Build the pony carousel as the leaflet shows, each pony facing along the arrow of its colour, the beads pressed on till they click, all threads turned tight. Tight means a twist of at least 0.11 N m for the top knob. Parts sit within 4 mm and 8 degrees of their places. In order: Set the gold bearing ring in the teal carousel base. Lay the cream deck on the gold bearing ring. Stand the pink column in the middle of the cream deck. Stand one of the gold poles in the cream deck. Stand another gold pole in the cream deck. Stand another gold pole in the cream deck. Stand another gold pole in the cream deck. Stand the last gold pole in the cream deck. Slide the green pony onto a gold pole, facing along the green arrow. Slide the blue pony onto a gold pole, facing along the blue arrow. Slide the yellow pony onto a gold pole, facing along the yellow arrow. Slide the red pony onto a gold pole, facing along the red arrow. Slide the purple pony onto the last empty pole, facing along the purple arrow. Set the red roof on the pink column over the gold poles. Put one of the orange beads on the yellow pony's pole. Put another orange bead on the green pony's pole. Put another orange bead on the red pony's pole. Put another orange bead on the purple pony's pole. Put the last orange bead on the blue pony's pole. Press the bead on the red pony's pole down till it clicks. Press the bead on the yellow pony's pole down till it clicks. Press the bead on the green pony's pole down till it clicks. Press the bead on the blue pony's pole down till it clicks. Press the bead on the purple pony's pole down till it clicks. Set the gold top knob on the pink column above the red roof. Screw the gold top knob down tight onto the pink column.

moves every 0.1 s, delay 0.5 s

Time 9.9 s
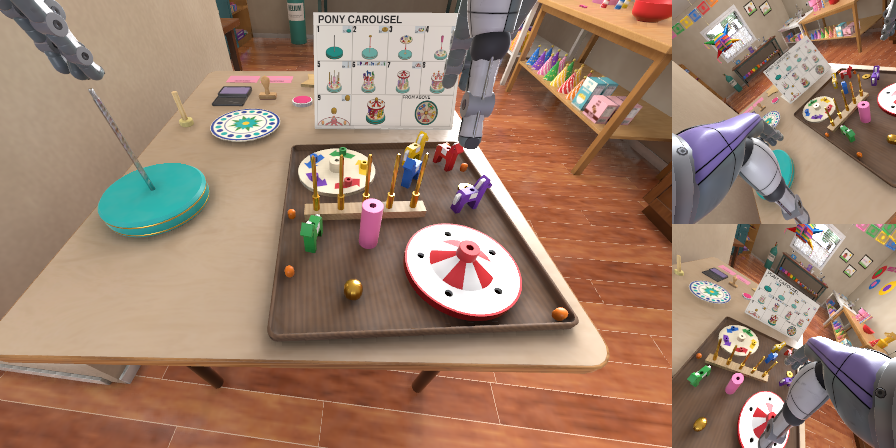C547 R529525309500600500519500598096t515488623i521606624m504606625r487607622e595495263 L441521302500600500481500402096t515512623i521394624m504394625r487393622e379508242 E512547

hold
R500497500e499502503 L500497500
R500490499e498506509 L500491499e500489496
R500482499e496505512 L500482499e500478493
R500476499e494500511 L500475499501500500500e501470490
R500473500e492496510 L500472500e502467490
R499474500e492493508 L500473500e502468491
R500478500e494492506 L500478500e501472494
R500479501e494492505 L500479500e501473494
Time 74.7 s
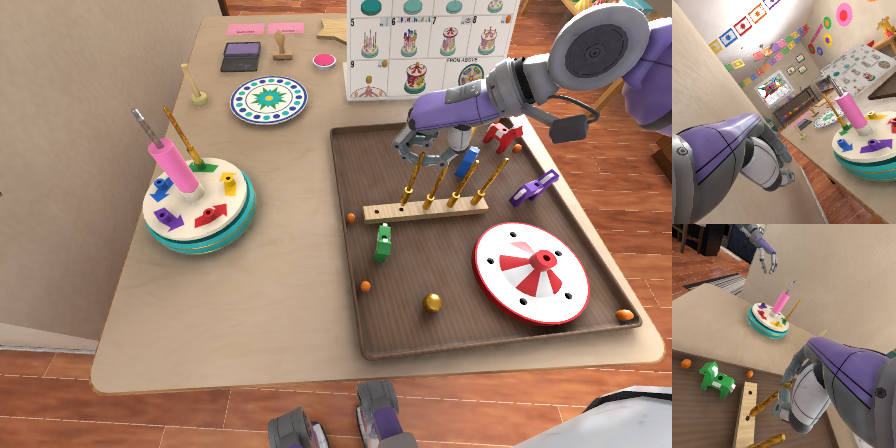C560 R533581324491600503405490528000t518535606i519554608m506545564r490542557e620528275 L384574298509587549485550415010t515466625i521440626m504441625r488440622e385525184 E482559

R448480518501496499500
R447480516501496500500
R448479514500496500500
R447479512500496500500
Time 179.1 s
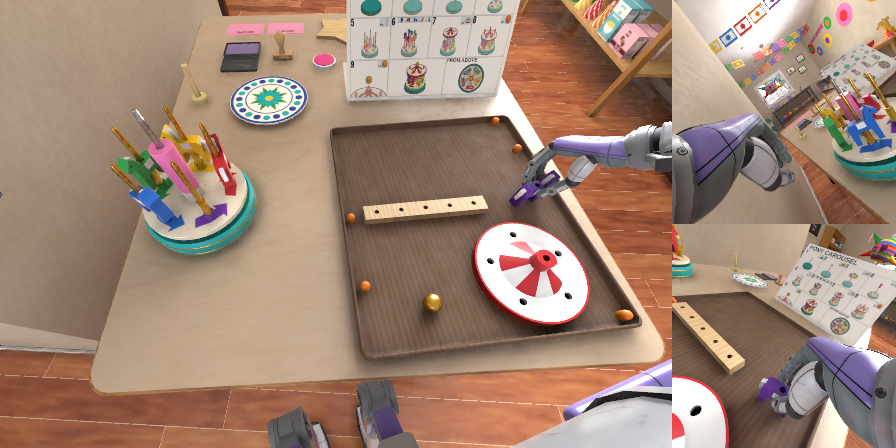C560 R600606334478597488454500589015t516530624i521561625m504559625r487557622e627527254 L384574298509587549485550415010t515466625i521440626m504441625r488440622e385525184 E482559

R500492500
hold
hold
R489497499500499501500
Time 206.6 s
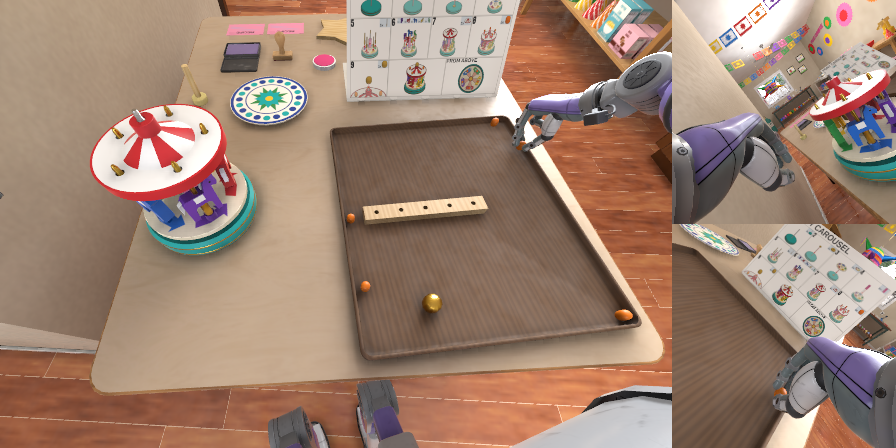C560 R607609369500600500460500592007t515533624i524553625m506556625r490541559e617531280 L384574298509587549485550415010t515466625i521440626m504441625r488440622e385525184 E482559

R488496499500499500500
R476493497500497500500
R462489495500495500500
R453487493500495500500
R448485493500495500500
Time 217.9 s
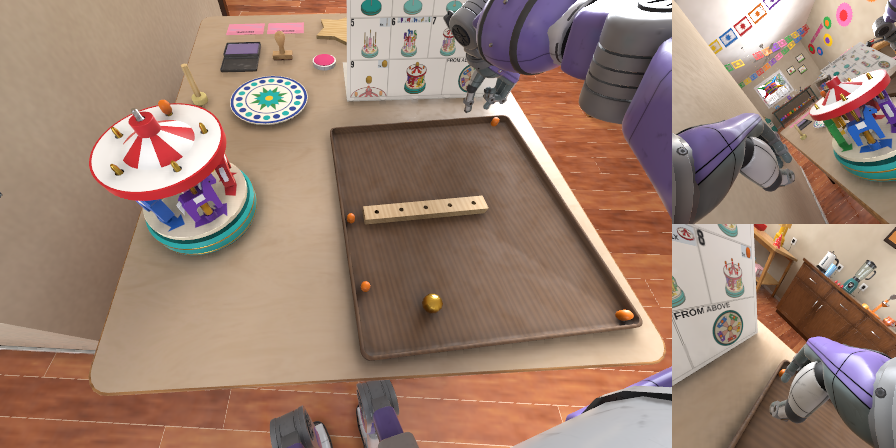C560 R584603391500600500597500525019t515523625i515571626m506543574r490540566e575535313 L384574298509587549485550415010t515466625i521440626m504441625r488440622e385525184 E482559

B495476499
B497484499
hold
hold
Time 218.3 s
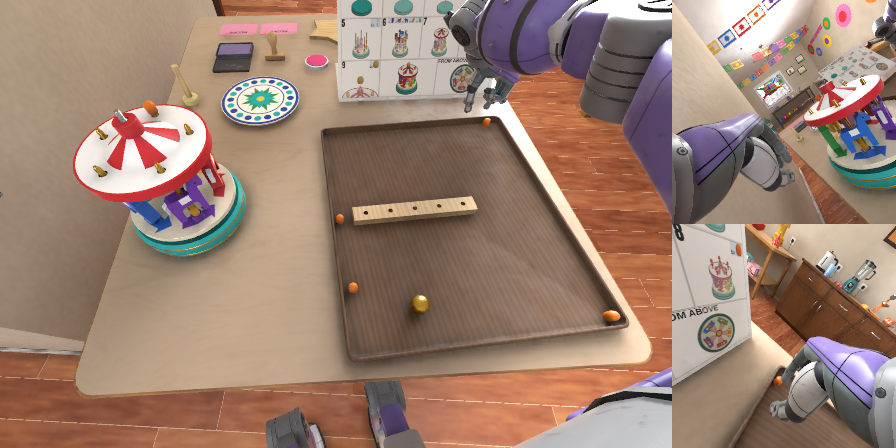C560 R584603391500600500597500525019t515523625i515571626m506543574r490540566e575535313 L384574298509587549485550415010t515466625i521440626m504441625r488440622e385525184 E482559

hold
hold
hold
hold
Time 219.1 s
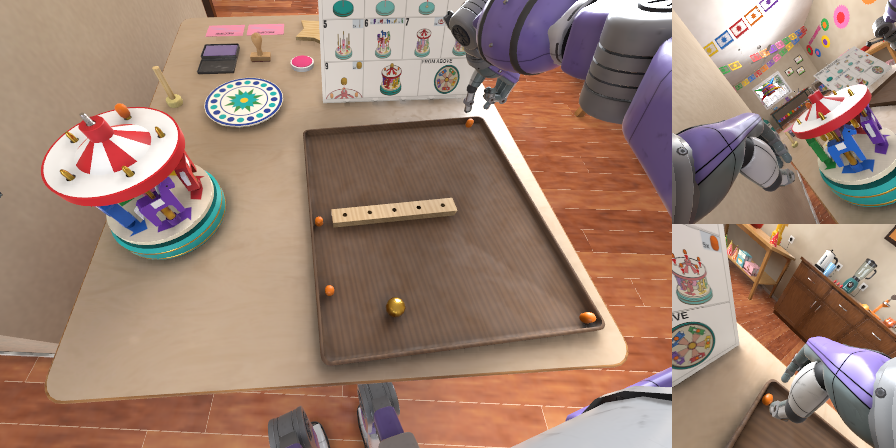C560 R584603391500600500597500525019t515523625i515571626m506543574r490540566e575535313 L384574298509587549485550415010t515466625i521440626m504441625r488440622e385525184 E482559

R500511501
R500506500
hold
hold
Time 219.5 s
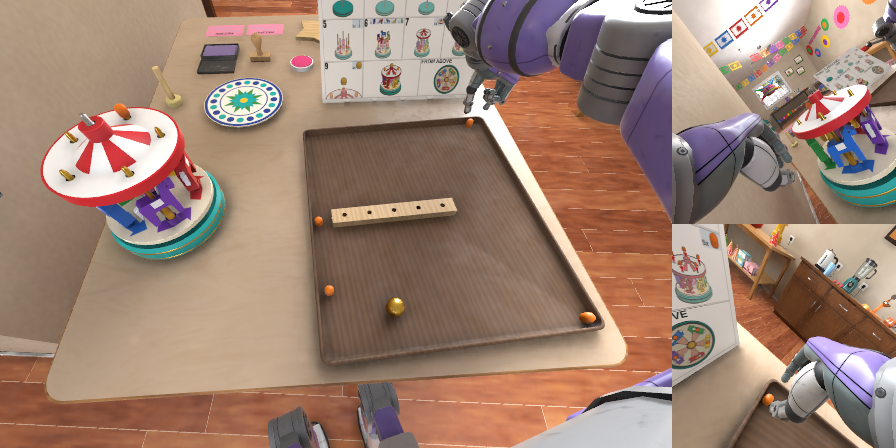C560 R584605391500600500597500525019t515523625i515571626m506543574r490540566e574536313 L384574298509587549485550415010t515466625i521440626m504441625r488440622e385525184 E482559

hold
hold
hold
R499500501
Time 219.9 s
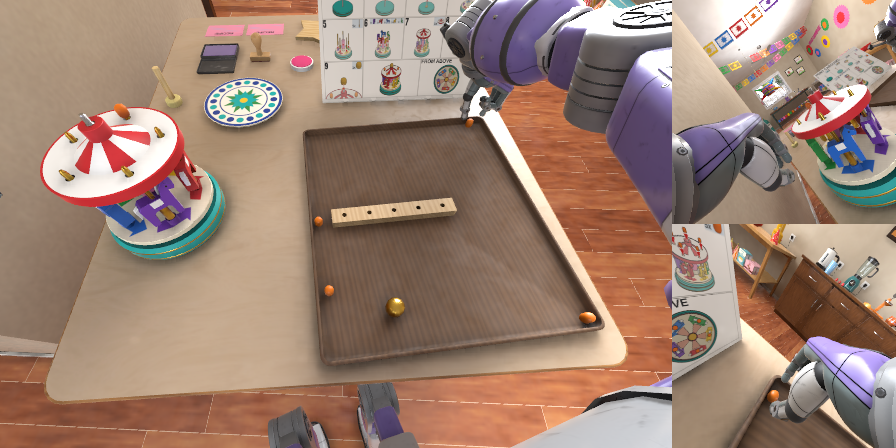C560 R584608391500600500597500525019t515523625i515571626m506543574r490540566e573538313 L384574298509587549485550415010t515466625i521440626m504441625r488440622e385525184 E482559

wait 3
R501505500t500504500i500496500
R501509500t500507500i500494500
R500511501i500494500
R499510501t500506500i500493500
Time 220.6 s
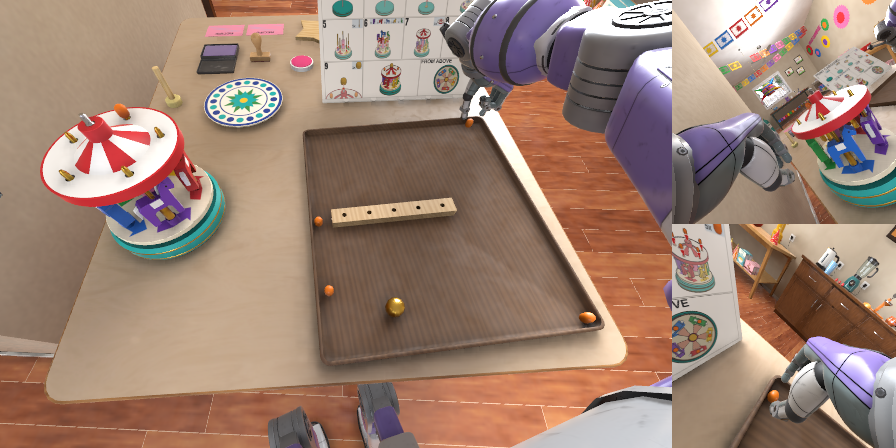C560 R584608392500600500597500525019t515523625i515571626m506543574r490540566e573538314 L384574298509587549485550415010t515466625i521440626m504441625r488440622e385525184 E482559

R500508500t500505500i501493500
R501505500t500505500i501493500
Rt500505500i501493500
Rt500503499i500496499
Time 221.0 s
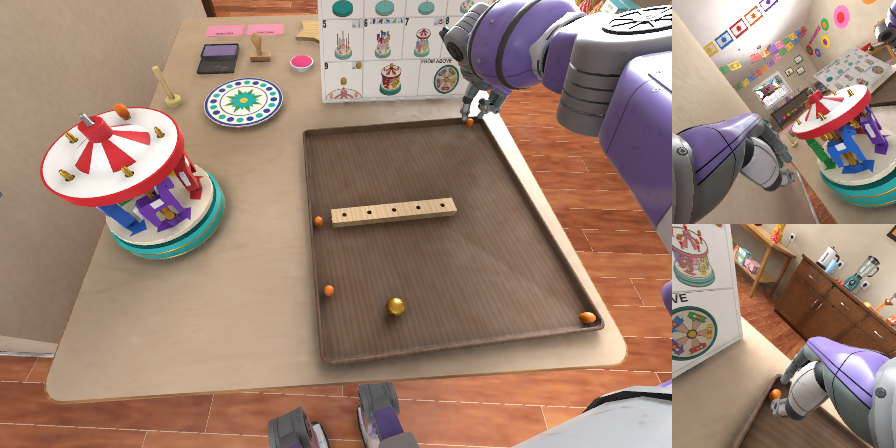C560 R584611392500600500597500525011t515529625i515566626m506543574r490540566e571540314 L384574298509587549485550415010t515466625i521440626m504441625r488440622e385525184 E482559

Rt501507497i501492497m500500498r500500498
Rt501511496i502489495m500500497r500500497
Rm500500497
Rt501512497m500500497r500500497
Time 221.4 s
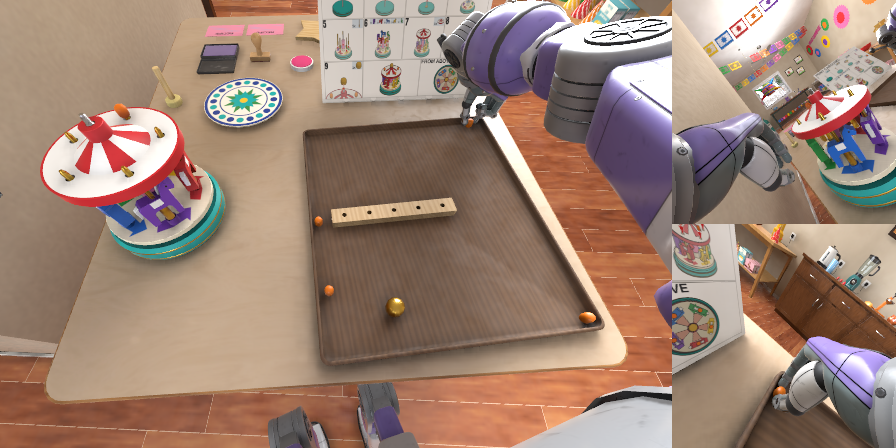C560 R584613392500600500597500525004t515533625i516560627m506543574r490540566e569541314 L384574298509587549485550415010t515466625i521440626m504441625r488440622e385525184 E482559

Ri501490497m500500497r500500497
Rt501511497m500500497
R500498500m500500497r500501497
R500495500
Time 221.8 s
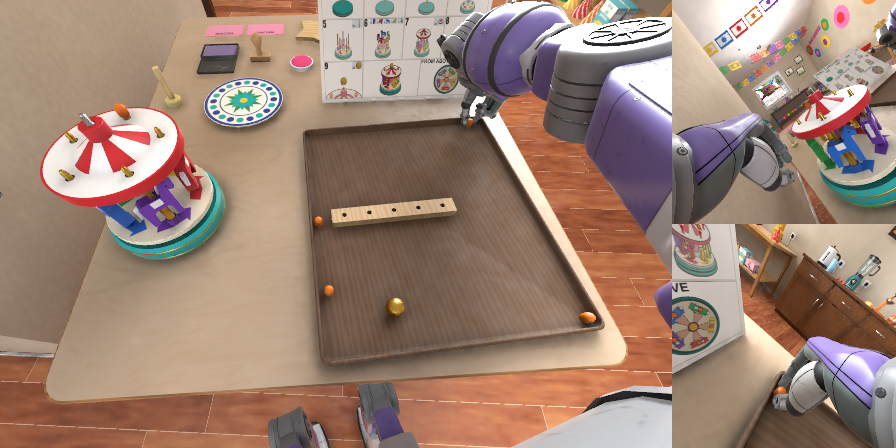C560 R584613392500600500597500525003t515533624i516558625m506544572r490540563e569541314 L384574298509587549485550415010t515466625i521440626m504441625r488440622e385525184 E482559

R500492500m500500497r500501497
R500491500
R500490500m500500497r500501498
R500490500
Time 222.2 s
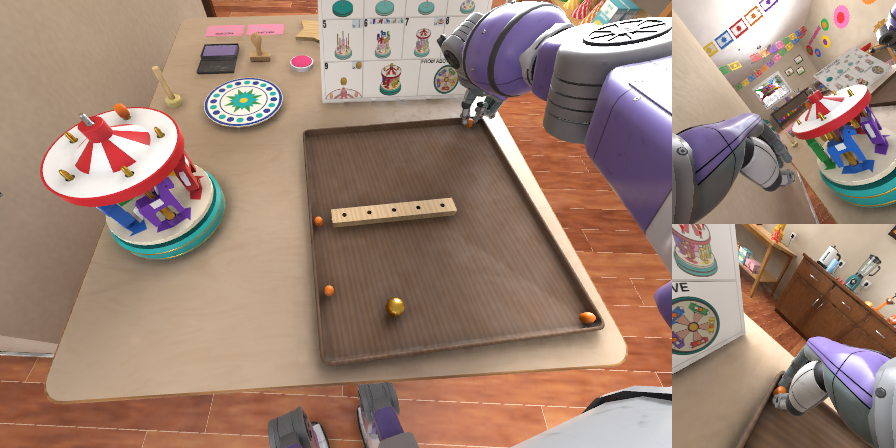C560 R584613392500600500597500525003t515534624i516559626m506544568r490540560e570541314 L384574298509587549485550415010t515466625i521440626m504441625r488440622e385525184 E482559

R500493500m500501498r500501499
hold
hold
hold
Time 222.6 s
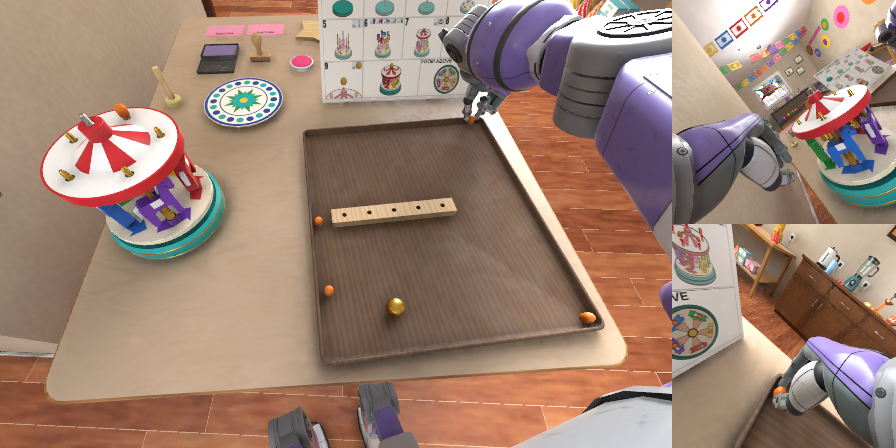C560 R584610392500600500597500525003t515534624i516559626m506544565r490542557e572539314 L384574298509587549485550415010t515466625i521440626m504441625r488440622e385525184 E482559

R489497496500496500500
R477493492500492500500
R465488488500488500500e519483495
R458487485500485501500e516482496
R451485483499483501500
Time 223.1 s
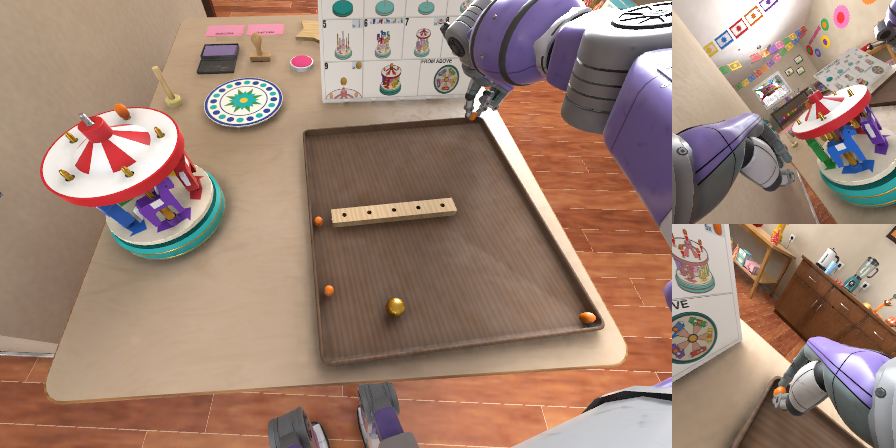C560 R584608392500600500597500525004t515534624i516559626m506545563r490543556e573538314 L384574298509587549485550415010t515466625i521440626m504441625r488440622e385525184 E482559

R450485483499482500500
R449484483499482500500
R449484483500482500500
R449484483500482501500e495490503
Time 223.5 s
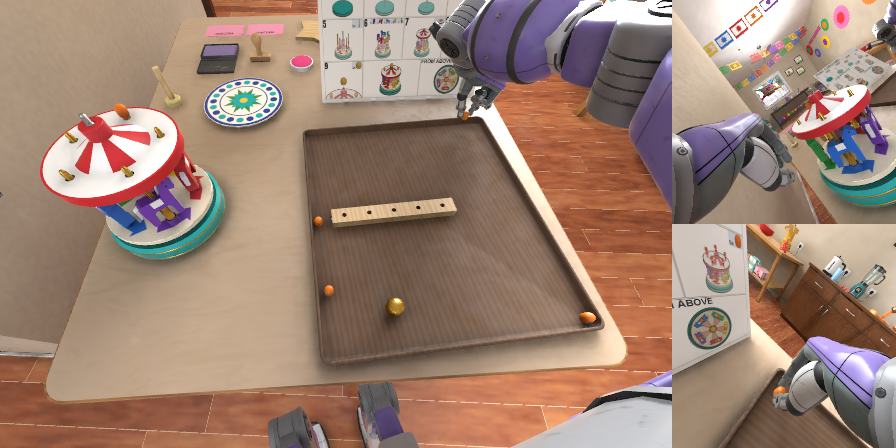C560 R574604388500600501593499537004t515534624i516559626m506545563r490543556e580532312 L384574298509587549485550415010t515466625i521440626m504441625r488440622e385525184 E482559

R448484482499482501500e492489504
R449484482499482500500e490490504
R449485483500482500500e487492505
R450485483500482500500e484491506
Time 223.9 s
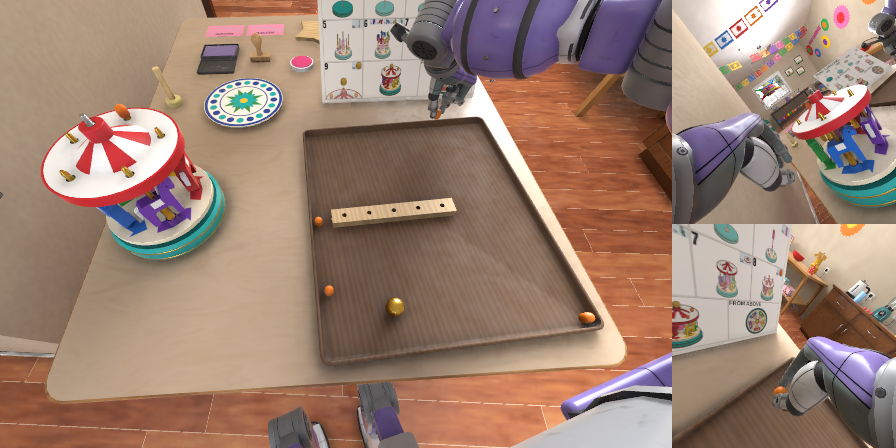C560 R553598381500600500580499559004t515534624i516559626m506545563r490543556e581528311 L384574298509587549485550415010t515466625i521440626m504441625r488440622e385525184 E482559

R449484483499482500500e482491506
R449484482499482500500e480492506
R448483482500482501500e478493506
R449484483500482501500e478491505
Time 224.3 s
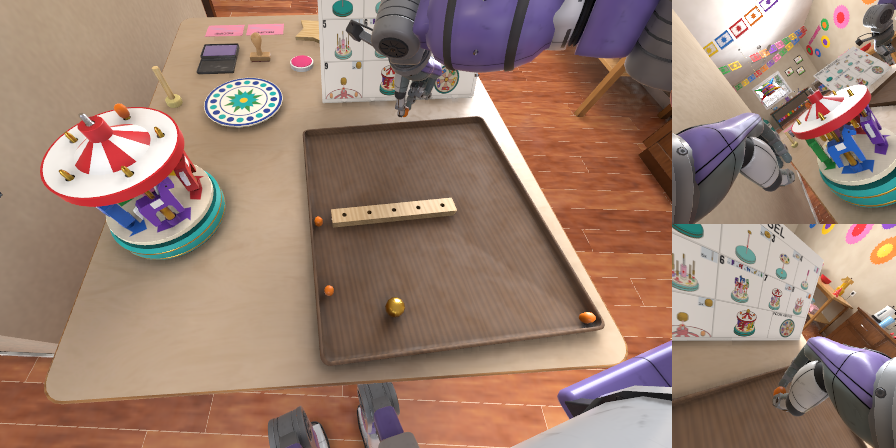C560 R532591373500600501562499578004t515534624i516559626m506545563r490543556e577524313 L384574298509587549485550415010t515466625i521440626m504441625r488440622e385525184 E482559

R449484483500482500500
R449484483500482500500
R449485482499482500500
R449484483499482501500e473491502
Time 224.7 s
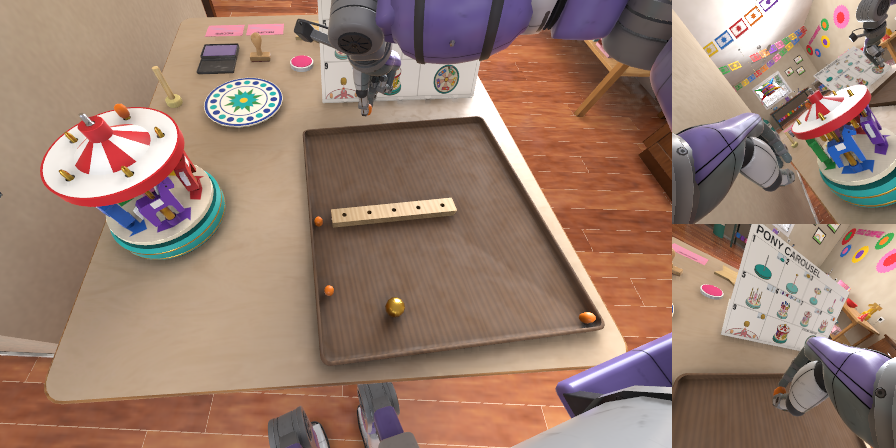C560 R511585365501600500540499592004t515534624i516559626m506545563r490543556e569521315 L384574298509587549485550415010t515466625i521440626m504441625r488440622e385525184 E482559

R449484483500482501500e470491501
R450484483500482501500e470492500
R450484483500482500500e469493498
R450484483500482500500e468493497
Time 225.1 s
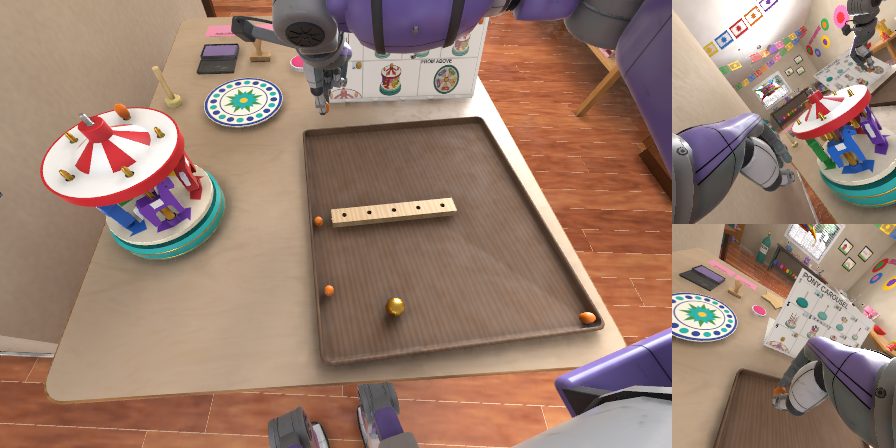C560 R490578358500600501515499599004t515534624i516559626m506545563r490543556e558518317 L384574298509587549485550415010t515466625i521440626m504441625r488440622e385525184 E482559

R449484482500482501500e467495496
R449484483500482501500e467496494
R448483482500482501500e465496492
R450484483501482500500e465495490
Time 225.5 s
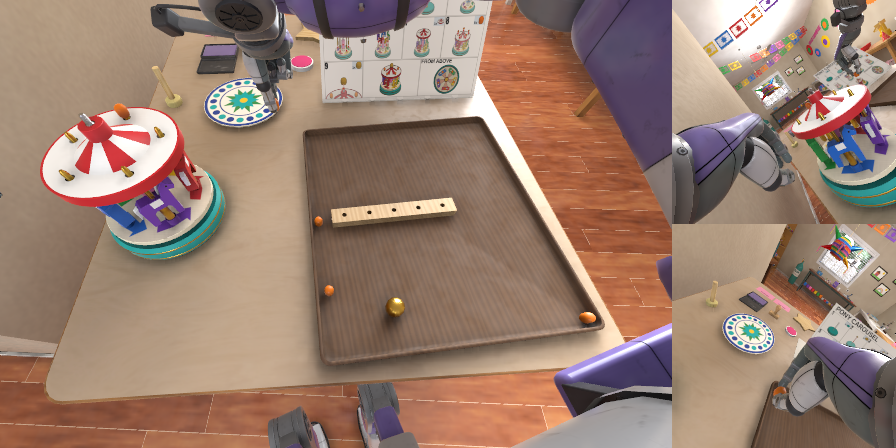C560 R469571350500600500489500599004t515534624i516559626m506545563r490543556e545514317 L384574298509587549485550415010t515466625i521440626m504441625r488440622e385525184 E482559

R450484483501482501500
R449484483500481501500
R449486482500482501500
R448489482500482500500
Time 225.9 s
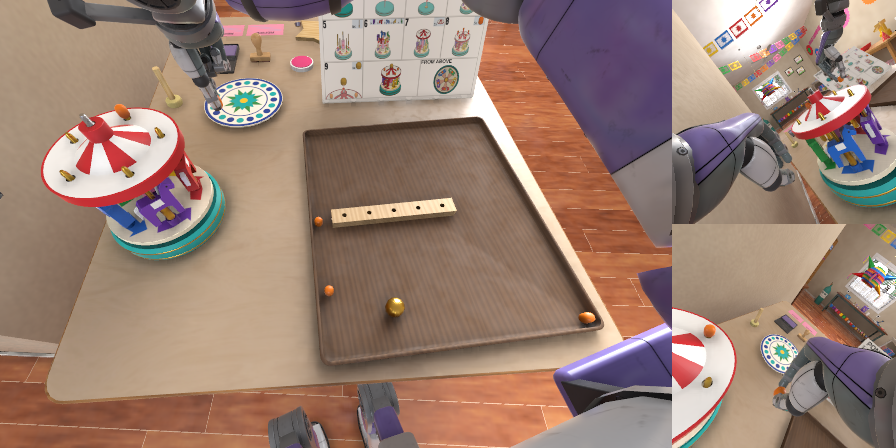C560 R447565343500600500463500593004t515534624i516559626m506545563r490543556e530512314 L384574298509587549485550415010t515466625i521440626m504441625r488440622e385525184 E482559

R449494483500482500500
R453502484500483501500
R461510487501486501500
R476516492501492501500
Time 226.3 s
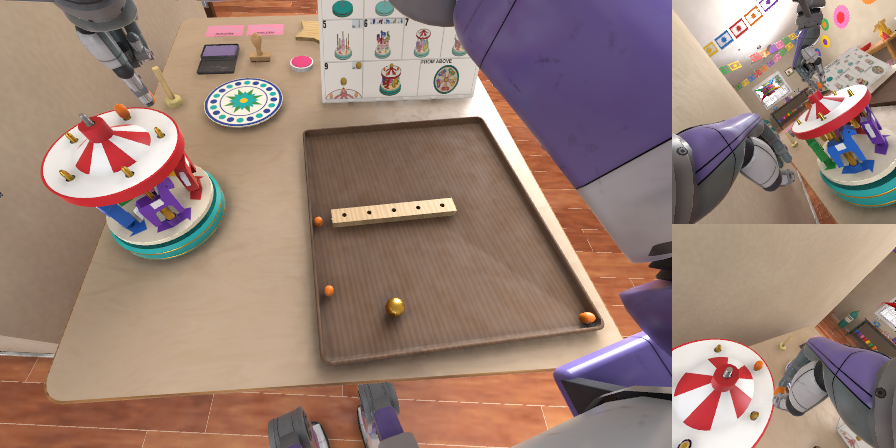C560 R426558335500600500440500580004t515534624i516559626m506545563r490543556e514512308 L384574298509587549485550415010t515466625i521440626m504441625r488440622e385525184 E482559

R490519497
R498513501500499501500
hold
hold
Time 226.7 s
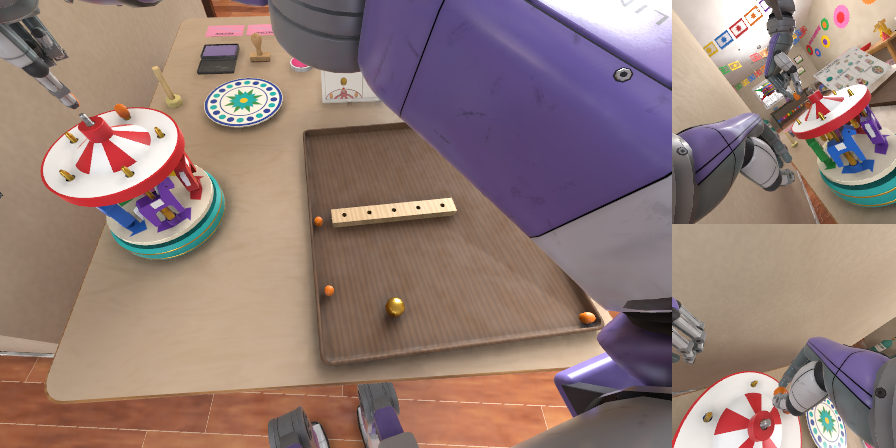C560 R406557327500600499422501563004t515534624i516559626m506545563r490543556e497516296 L384574298509587549485550415010t515466625i521440626m504441625r488440622e385525184 E482559

hold
R500503501
R500505501
R499506500
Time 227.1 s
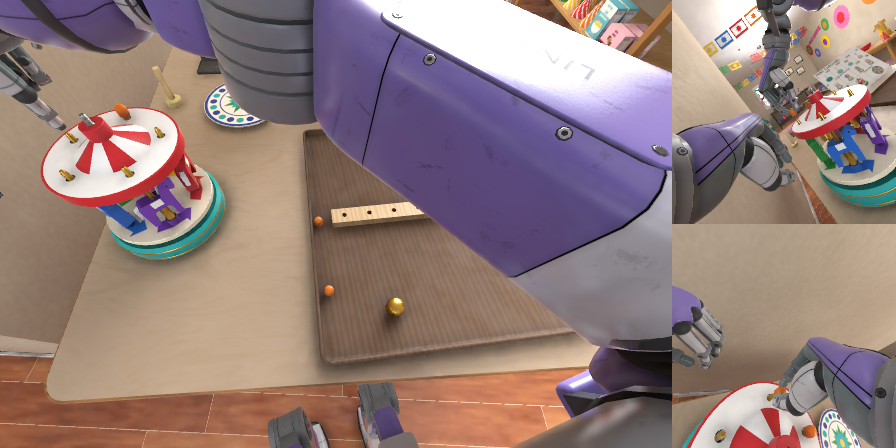C560 R401563326500600500419500558004t515534624i516559626m506545563r490543556e494520294 L384574298509587549485550415010t515466625i521440626m504441625r488440622e385525184 E482559

R500504500
R500504500
R500505501
R500507500
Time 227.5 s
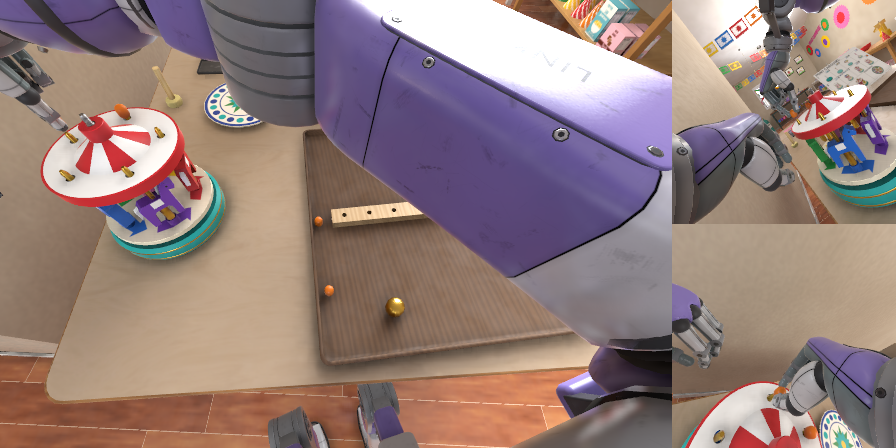C560 R401564326499600500419500558004t515534624i516559626m506545563r490543556e494520294 L384574298509587549485550415010t515466625i521440626m504441625r488440622e385525184 E482559

R500507500
R500504500
hold
hold
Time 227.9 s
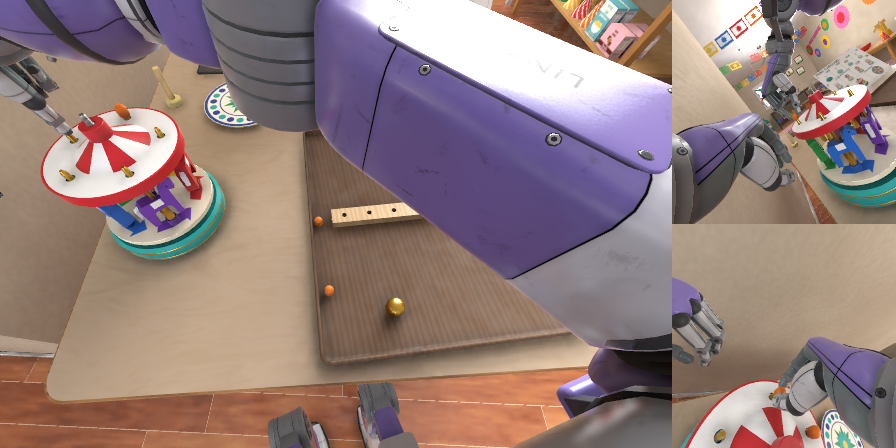C560 R401565326499600500419500558004t515534624i516559626m506545563r490543556e494521294 L384574298509587549485550415010t515466625i521440626m504441625r488440622e385525184 E482559

Rt500506499i501494499
R500499500t500499500i500499500
Ri500501500
Rt500499500i500502500
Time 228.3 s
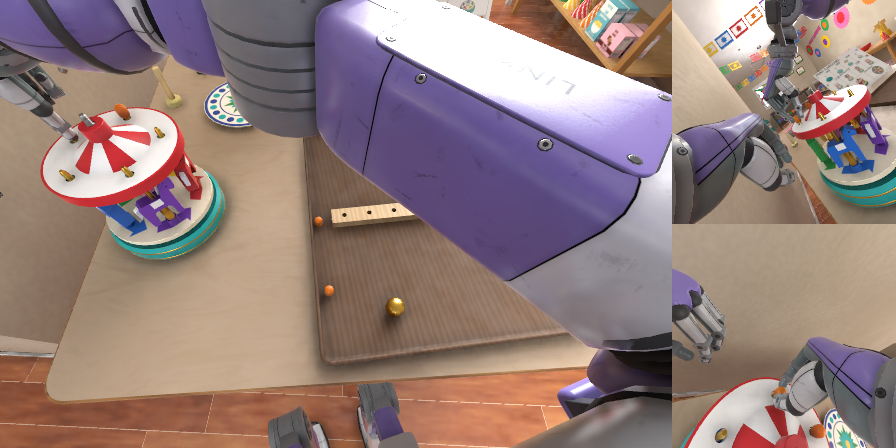C560 R401567326499600500419500558004t515534624i516559626m506545563r490543556e495522295 L384574298509587549485550415010t515466625i521440626m504441625r488440622e385525184 E482559

Rt500499500
Rt500497500i499503500
Rt500493499i499507499m500498503r500499504
Rm500499504r500498506
Rt500497500m500499507r500498507
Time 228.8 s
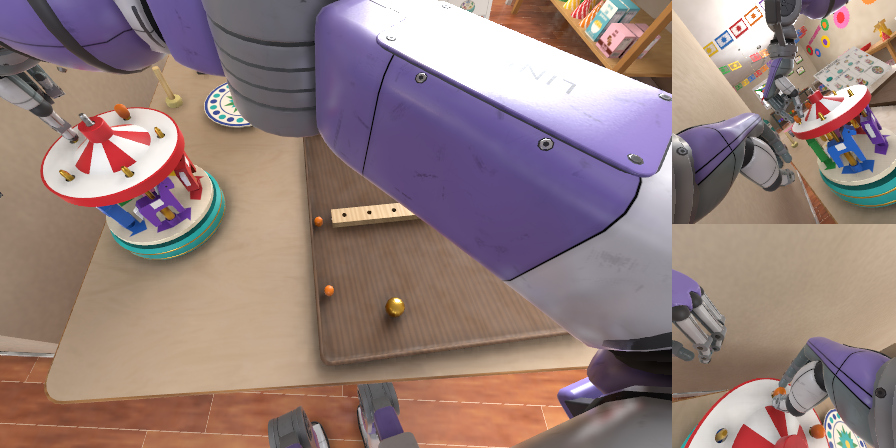C560 R401567326499600500419500558006t515532625i516560626m506545563r490543556e495522295 L384574298509587549485550415010t515466625i521440626m504441625r488440622e385525184 E482559

Rm500500506r500499505
Rm500500505r500500504e499504500
Re499508500
Rm500500502e497512499
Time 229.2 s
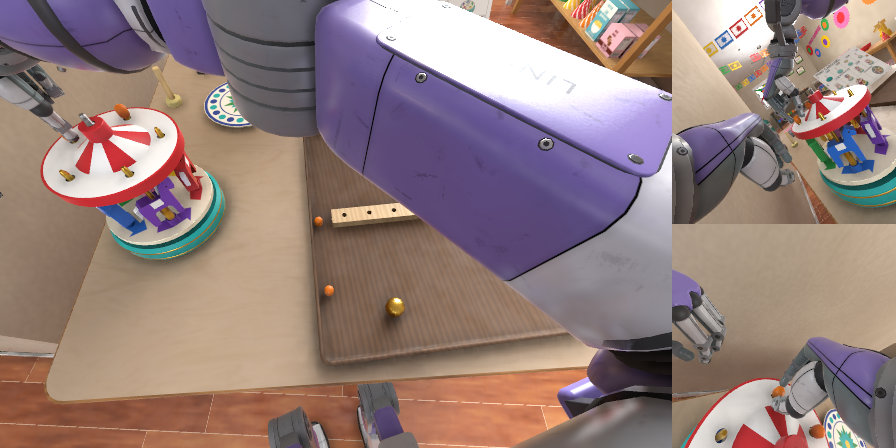C560 R401567326499600500419500558012t515527624i515565626m506544565r490542558e495522295 L384574298509587549485550415010t515466625i521440626m504441625r488440622e385525184 E482559

R500499500t500498500i500502500m500500502 L500499500
R500490500t500497500 L500489500
R501479499 L500477500
R510469497501500500500 L500462500
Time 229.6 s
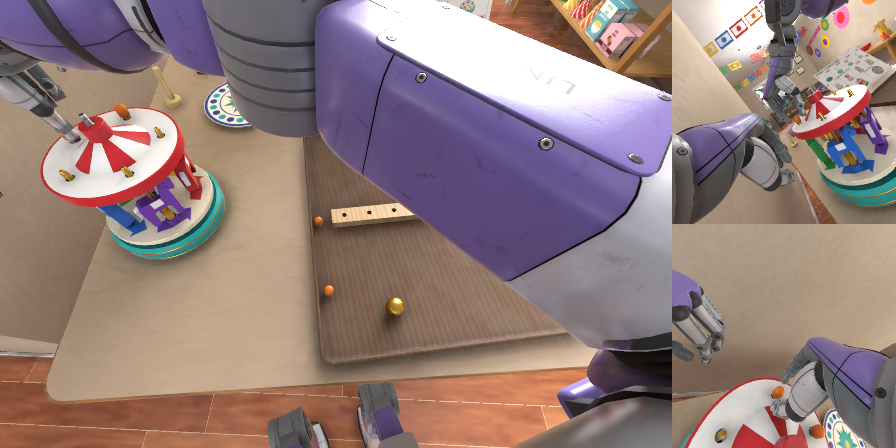C560 R401567326499600500419500558016t515525625i515569625m506543572r490540565e494524295 L384574298509587549485550415010t515466625i521440626m504441625r488440622e385525184 E482559

R521467494e528478522 L500454500
R536473492500499500500e542476532 L501449500
R546484488e551483533 L501451500
R552496486499499499500e556495531 L500459501
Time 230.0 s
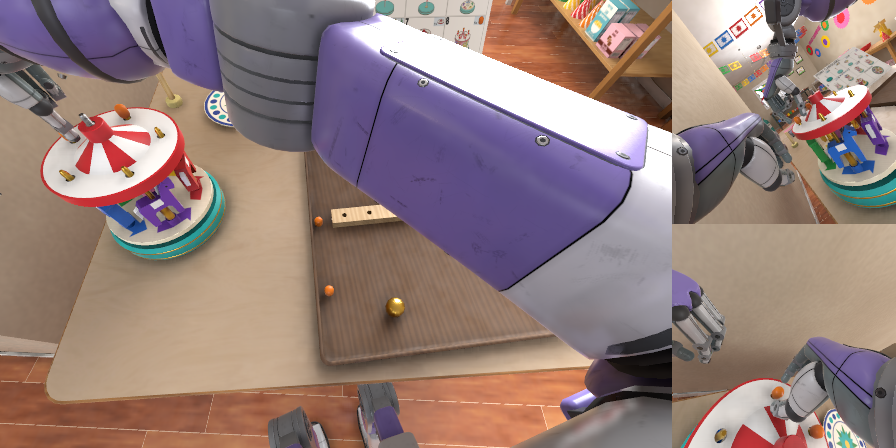C560 R401564326499600500419500558019t515523625i515571625m506543574r490541566e494523294 L384571298509587549485550415010t515466625i521440626m504441625r488440622e385524183 E482559

R552507486499498499500e551502525 L500471501
R549516487 L499483500
R548523487
R547531487499499499500
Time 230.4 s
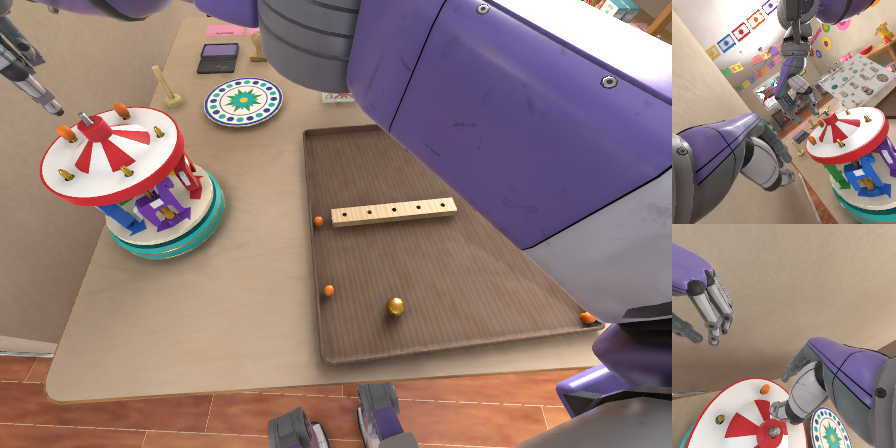C560 R412553324499600501418499558020t515523625i515571625m506543574r490541566e510516306 L384552298509587549484550415010t515466625i521440626m504441625r488440622e386522181 E482559

R544533488499498499500
R540536489
R538539490499499499500e537519503
R534541491499499499500
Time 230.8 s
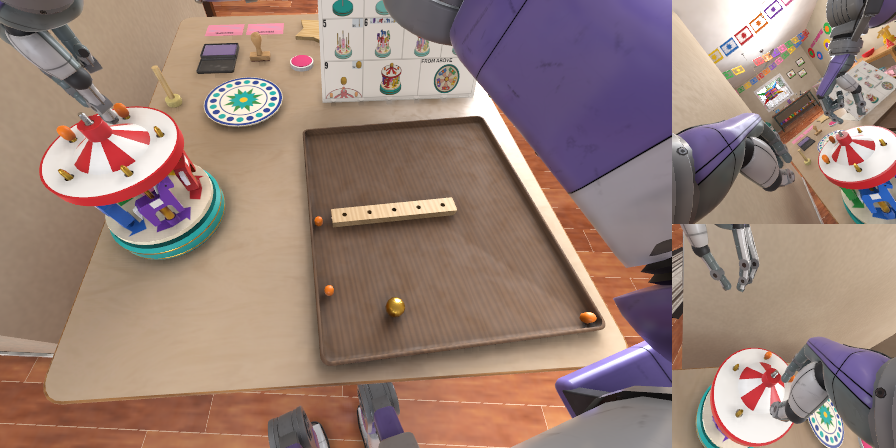C560 R432555318499600501417498556020t515523625i515571625m506543574r490541566e530518315 L383541298509587549484550415010t515466625i521440626m504441625r488440622e385522182 E482559

R533543491499499499500
R531544491499499499500
R531543492
R530542492e528521493
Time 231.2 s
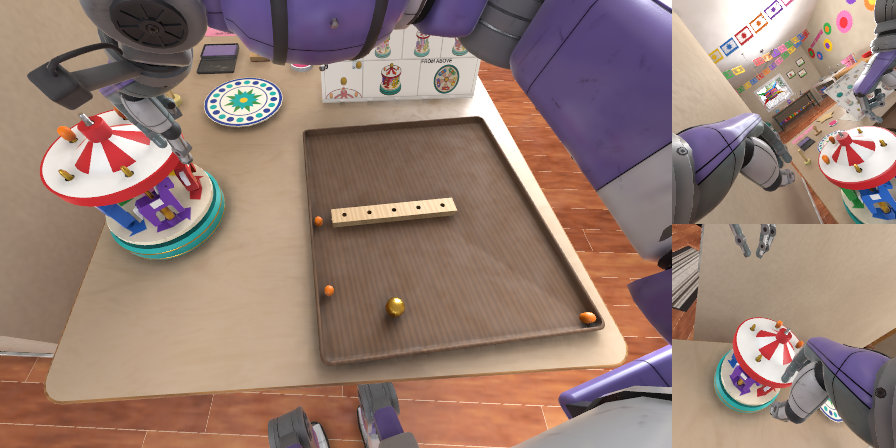C560 R450569314499600501416499555020t515523625i515571625m506543574r490541566e547526318 L383541298509587549485550415010t515466625i521440626m504441625r488440622e385522182 E482559

R527538492500499500500e526518492
R521530494
R516523496
R508513497
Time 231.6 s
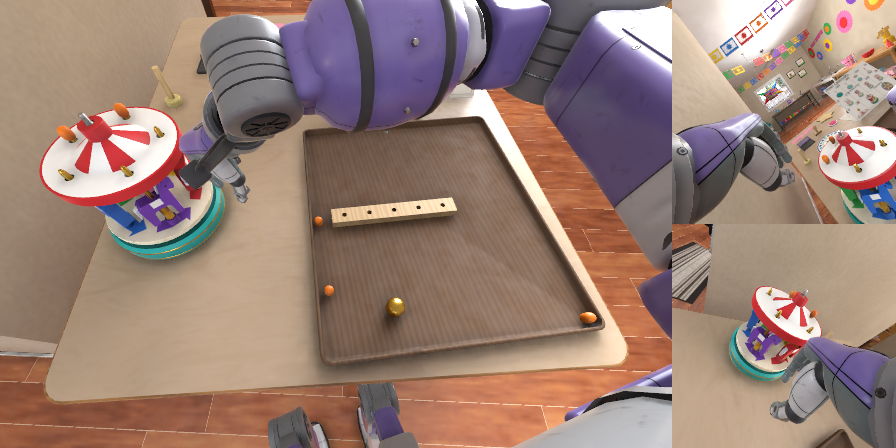C560 R463587310500600500416500554020t515523625i515571625m506543574r490541566e560537316 L384541298509587549484550415010t515466625i521440626m504441625r488440622e386522182 E482559

R503505499
hold
hold
B500501498
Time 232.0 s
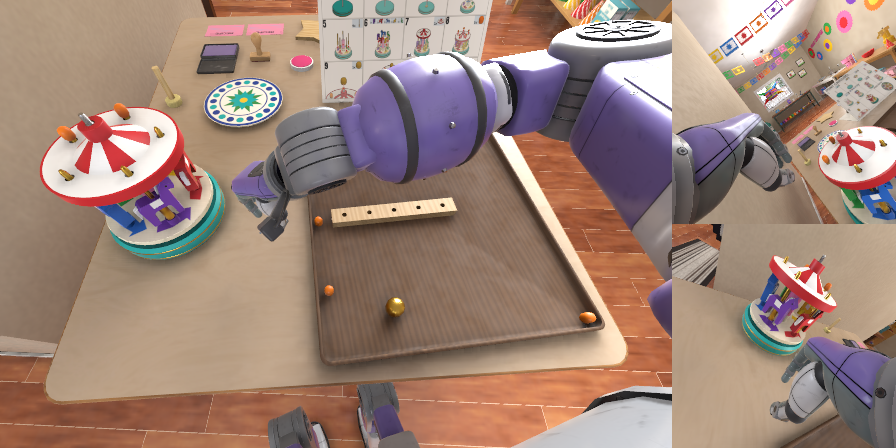C560 R474601308500600500415500553020t515523625i515571625m506543574r490541566e568544314 L383541298509587549484550415010t515466625i521440626m504441625r488440622e385522182 E482559

R500500500 B498504492
L500500500 B496509483
B494515473
B493520464
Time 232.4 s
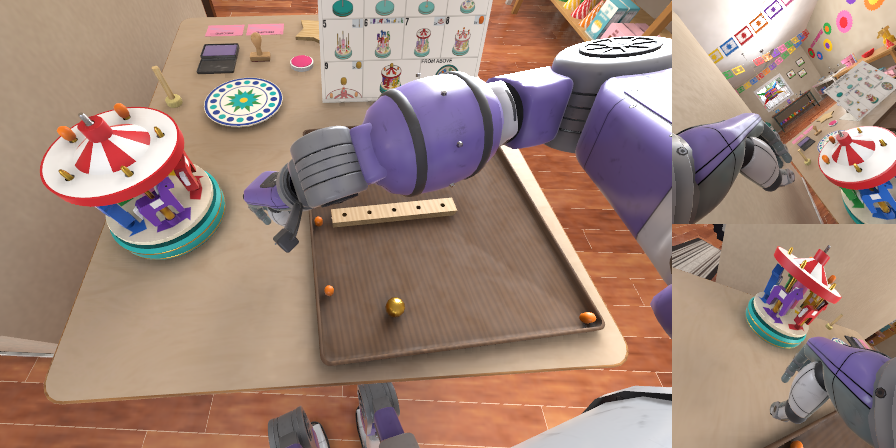C560 R475603307500600500415500553020t515523625i515571625m506543574r490541566e569544313 L383542298509587549484550415010t515466625i521440626m504441625r488440622e386522182 E482559

B491525455
B489528447
B488532440
B488534436
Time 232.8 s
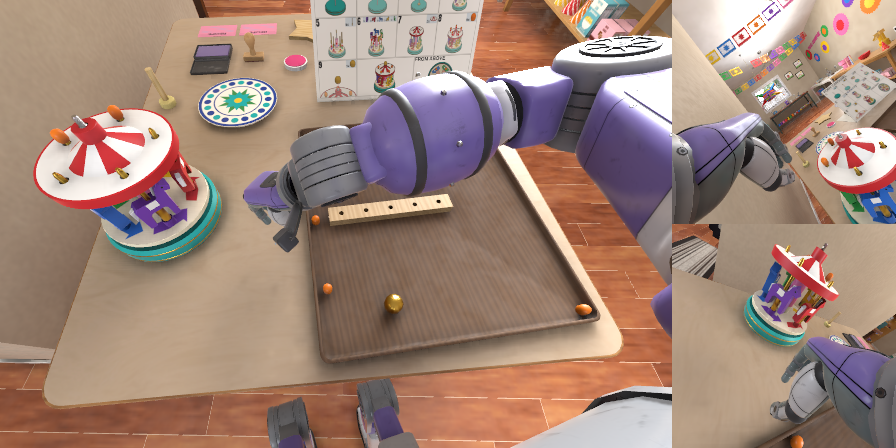C560 R475603307500600500415500553020t515523625i515571625m506543574r490541566e569544313 L384541298509587549484550415010t515466625i521440626m504441625r488440622e385522182 E482559

B487537432
B486539428
B486540427
B486540426
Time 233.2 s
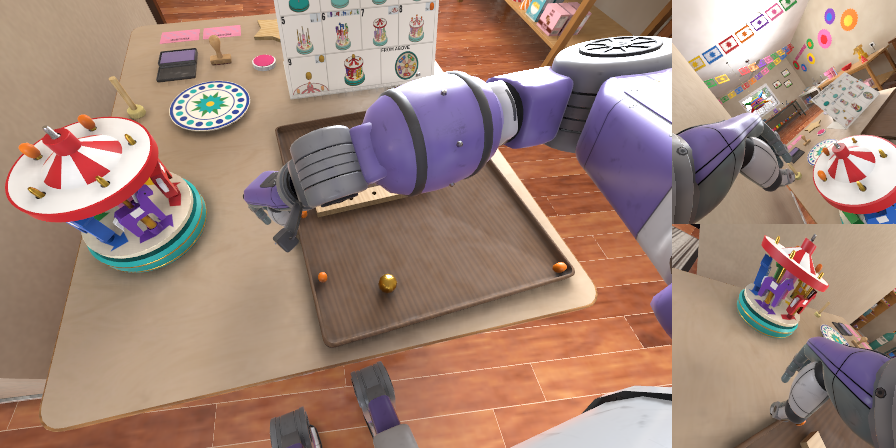C560 R475603307500600500415500553020t515523625i515571625m506543574r490541566e569544313 L384541298509587549484550415010t515466625i521440626m504441625r488440622e385522182 E482559

B487539429
B487538430
B487536434
B488532440
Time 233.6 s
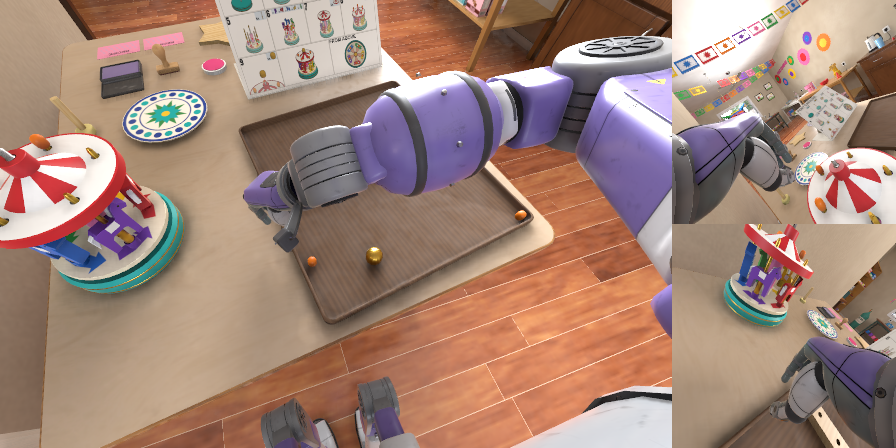C560 R475603307500600500415500553020t515523625i515571625m506543574r490541566e569544313 L384541298509587549484550415010t515466625i521440626m504441625r488440622e385522182 E482559

B489529446
B491525453
B492521461
B494516470
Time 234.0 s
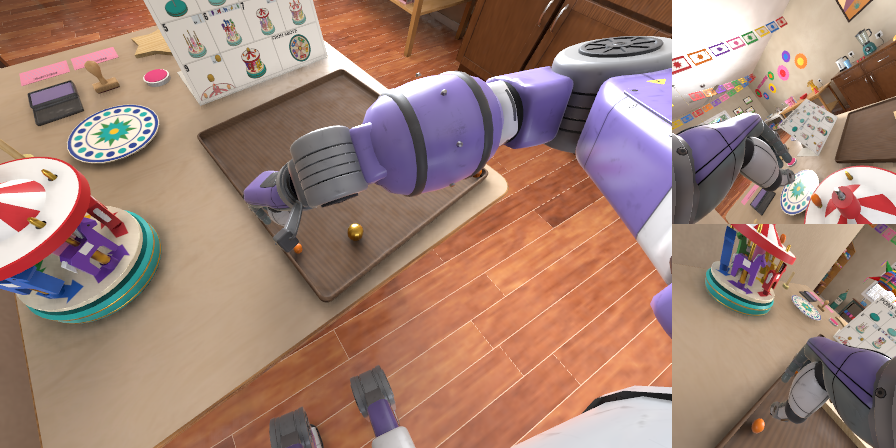C560 R475603307500600500415500553020t515523625i515571625m506543574r490541566e569544313 L384542298509587549484550415010t515466625i521440626m504441625r488440622e386522182 E482559

B496510480
B498505490
hold
hold
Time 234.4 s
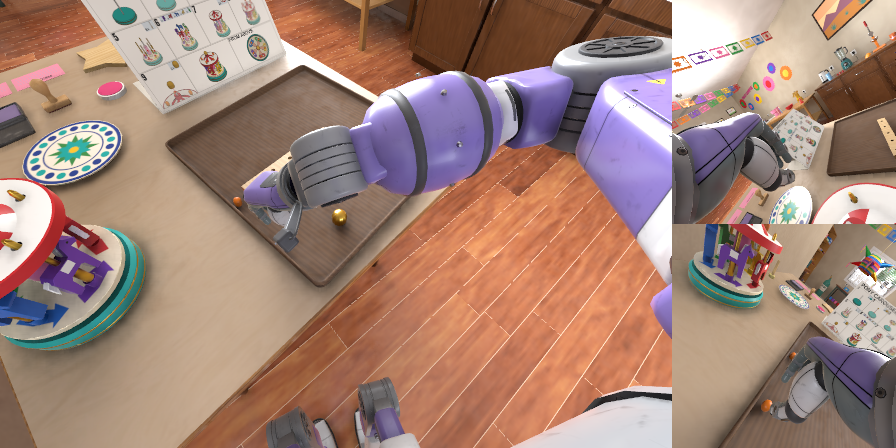C560 R475603307500600500415500553020t515523625i515571625m506543574r490541566e569544313 L384542298509587549485550415010t515466625i521440626m504441625r488440622e386522182 E482559

R499505501
R498510501500499500500
R498512500
R499510500
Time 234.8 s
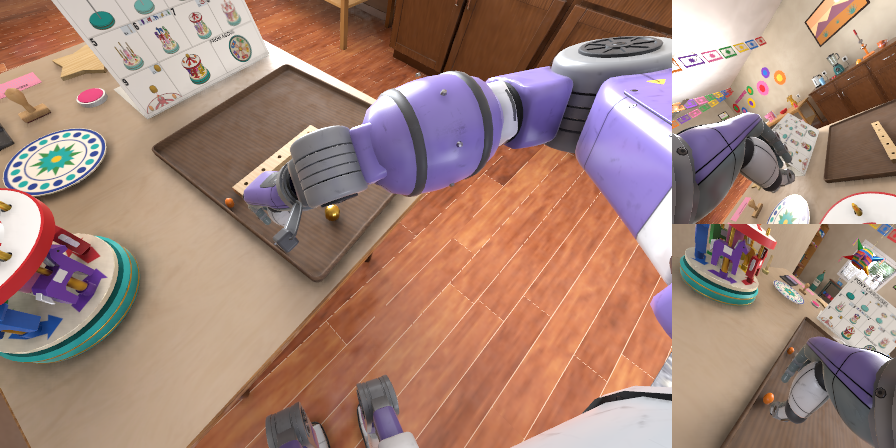C560 R475603307500600500415500553020t515523625i515571625m506543574r490541566e569544313 L384542298509587549484550415010t515466625i521440626m504441625r488440622e386522182 E482559

R500506501
hold
R500500500
hold
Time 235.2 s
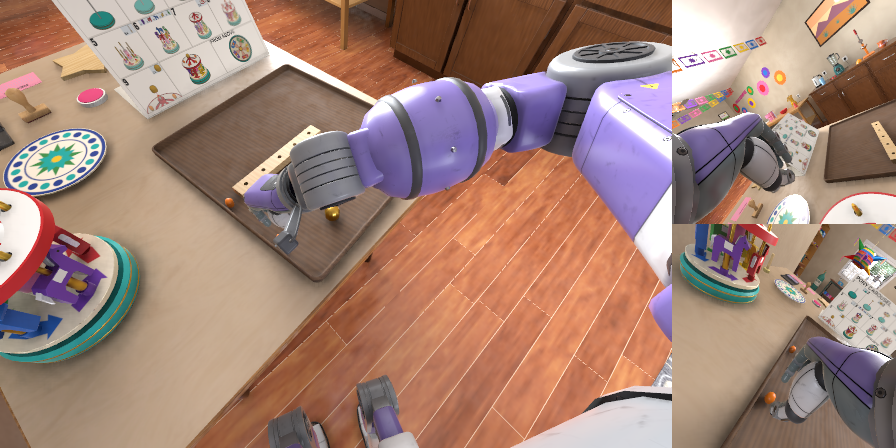C560 R475606307500600500415500552020t515523625i515571625m506543574r490541566e569546313 L384542298509587549484550415010t515466625i521440626m504441625r488440622e386522182 E482559

Rt500504500i500497500
R500504500t500506500i500495500
R500508500t500506500
R500511500t500505500i500495500
R500510500t500505500i500495500
R500508500t500504500i500495500
